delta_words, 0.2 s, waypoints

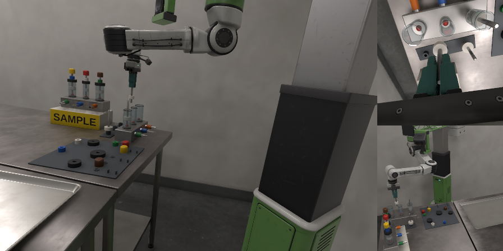R -296 99 1138, -1 100 0, -13 0 -99, 9. Base. Camera 373, 3 24 97, 99 -12 0

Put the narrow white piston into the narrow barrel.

R right 18 up 1 near 19 tipaway 0 close 9 B500500500
